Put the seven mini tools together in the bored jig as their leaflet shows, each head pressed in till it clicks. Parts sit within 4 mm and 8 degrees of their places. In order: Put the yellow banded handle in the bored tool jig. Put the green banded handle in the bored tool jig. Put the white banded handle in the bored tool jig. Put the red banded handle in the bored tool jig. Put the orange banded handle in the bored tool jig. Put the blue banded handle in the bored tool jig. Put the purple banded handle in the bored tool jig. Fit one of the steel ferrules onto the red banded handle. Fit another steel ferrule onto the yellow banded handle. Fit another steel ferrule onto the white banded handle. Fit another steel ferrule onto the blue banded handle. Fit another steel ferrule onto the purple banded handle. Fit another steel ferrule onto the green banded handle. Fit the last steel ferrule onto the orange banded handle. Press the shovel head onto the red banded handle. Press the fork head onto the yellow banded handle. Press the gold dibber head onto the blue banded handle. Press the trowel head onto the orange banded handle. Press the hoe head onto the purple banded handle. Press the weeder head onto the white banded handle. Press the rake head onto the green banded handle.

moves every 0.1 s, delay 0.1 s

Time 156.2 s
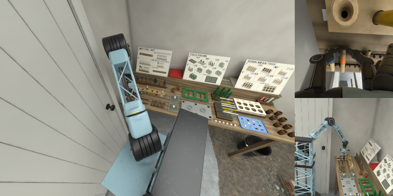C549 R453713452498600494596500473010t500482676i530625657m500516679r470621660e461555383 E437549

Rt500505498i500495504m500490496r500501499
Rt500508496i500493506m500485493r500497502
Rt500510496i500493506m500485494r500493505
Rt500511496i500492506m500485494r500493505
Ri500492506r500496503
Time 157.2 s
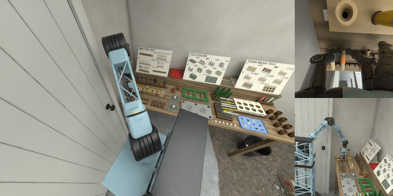C549 R453711452498600494596500473007t500483676i530606671m500514678r470604673e461555382 E437549

R507473499512500501500
R515468498520501501500
R522467498525502500500i500496502
R527471498526502499500
R529476499525502498500
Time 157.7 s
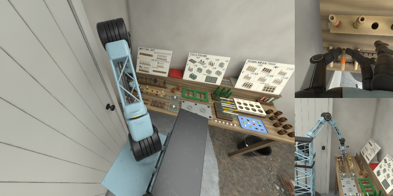C549 R460695453497597526596510473007t500483676i530597675m500514678r470603673e466538369 E437549

R531480500525503497500
R532483499525503495500
R532485499524503494500e496496492
R533487500524503493500e480504497
R534488501524503492500e472511505
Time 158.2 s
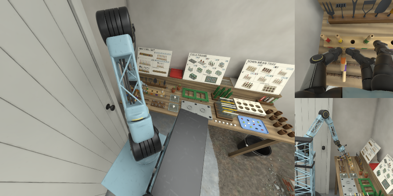C549 R477685454505576565596515475007t500483676i530595676m500514678r470603673e472528359 E437549

R535489501524503490500e472518514
R538490502524504489500
R541492502524506487500
R543492502524507486500
R542493502523507486500
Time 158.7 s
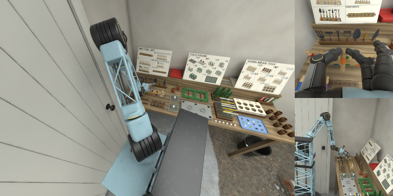C549 R498678455522540589596507473007t500483676i530595676m500514678r470603673e460538367 E437549

R540494502520507488500
R530496502514506492500
R519498502507504496500
R511499501503502498500
hold
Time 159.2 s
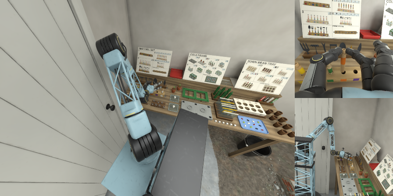C549 R514675456534514593594500466007t500483676i530595676m500514678r470603673e455556381 E437549

R502501500501501500500
R501500500501501500500
hold
hold
R500503501503500499500
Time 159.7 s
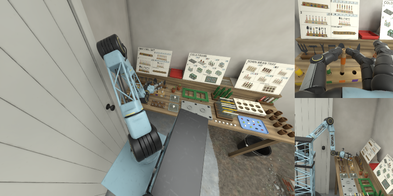C549 R515675456535513593594500465007t500483676i530595676m500514678r470603673e455557382 E437549

R500507501506500497500
R500514501505500497500
R500518500
R501517499
R500514500501500500500
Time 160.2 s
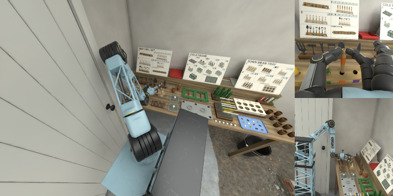C549 R515681456535506593594499465007t500483676i530595676m500514678r470603673e452567388 E437549

R500513500
R500514499e496516507
R500517499e495518507
R500517500
R500514500
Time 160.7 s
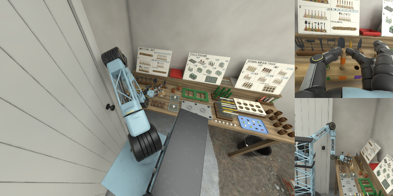C549 R515689456535505593594499465007t500483676i530595676m500514678r470603673e451576392 E437549

R500509500
hold
hold
hold
hold
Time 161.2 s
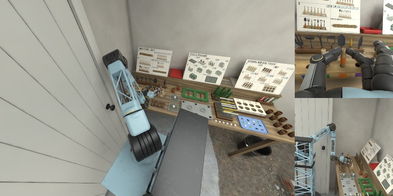C549 R515692456535505593594499465007t500483676i530595676m500514678r470603673e450580394 E437549

Rt500509496i500499500m500488495r500505497
Rt500504498m500495498r500502499
Rt500499500i500501500m500500501r500499500
Ri500501500m500501500r500498501
Rt500499500
Rt500499500m500500499r500497502
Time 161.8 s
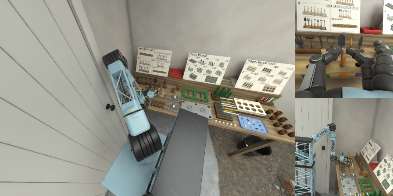C549 R515692456535505593594499465010t500482676i530596676m500516678r470603673e450580394 E437549

Rt500498500i500503498m500502500r500501500
Rt500494500i500509495m500506500r500508495
Rt500494500i500517490m500506500r500515490
Rt500496500i500519488r500511492
Rt500499500i500518488m500501500r500513490
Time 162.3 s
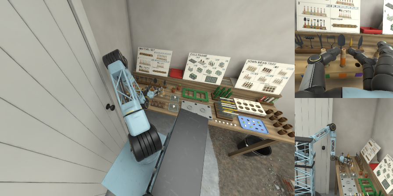C549 R515692456535505593594499465021t500477676i530608670m500521678r470611668e450580394 E437549

R500494500t500501500i500512491m500499500r500510492
R500487500499500500500i500507494
R494483500496500504500i500503497r500505495e494470483
R485483500491501509500i500505496r500504497e488457470
R474486499487501514500i500503497r500504497e483447458
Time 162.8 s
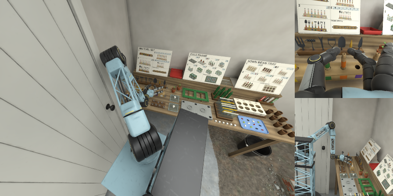C549 R513687456535511593594502465020t500477676i530620661m500521678r470621660e449574390 E437549

R467489498483500516500i500504496e483445450
R463492499481499517500i500502498e488447449
R464494500481499516500e504449456
R466496500480499515500
R465499500479498514500
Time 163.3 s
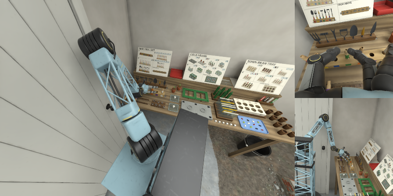C549 R496684456526547584591518462020t500477676i530625657m500521678r470624657e444548367 E437549

R462500500477497514500
R461501501475495513500
R462502502475494511500
R462504502475494509500
R461506502474493507500
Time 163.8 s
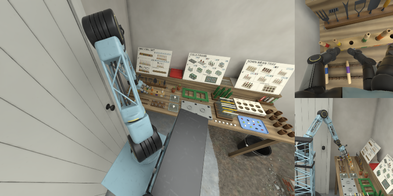C549 R475685455507581558589521459020t500477676i530625656m500521678r470624658e461531357 E437549

R461507503473492506500e536505522
R461511504473491504500e528515530
R460516504474490502500e513526536
R459521503475489501500e500534539
R463525502478491500500e492539539
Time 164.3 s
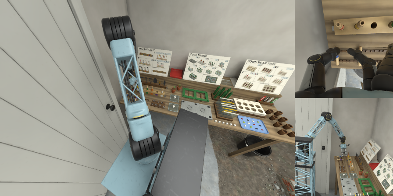C549 R453691455497599515594508465020t500477676i530625656m500521678r470624658e471535367 E437549

R472528502483493499500
R483524501490496500500
R493516501
R499507500
R499504500500499500500
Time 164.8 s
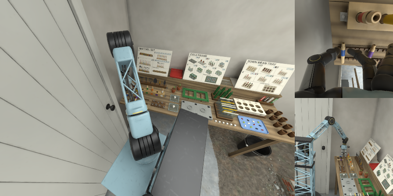C549 R443702455498600493596500472020t500477676i530625656m500521678r470624658e467551382 E437549

R499502500
R499501500
hold
hold
R500506500
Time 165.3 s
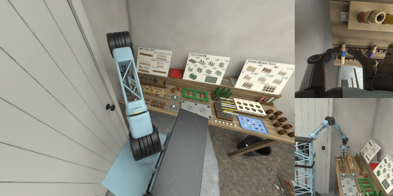C549 R443703455498600493596500473020t500477676i530625656m500521678r470624658e466552382 E437549

R500512500
R500516501
R499517501
R500514500
R500510500t500501500m500499500
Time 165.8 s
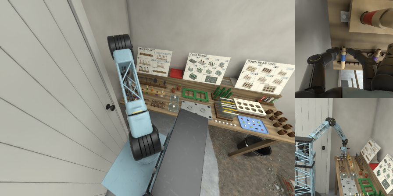C549 R443710455498600493596500473020t500477676i530625656m500521678r470624658e465556385 E437549

R500506500t500505500m500495500
R500504500
Rt500505500m500495500
Rt500505500m500495500
Rt500501500m500499500
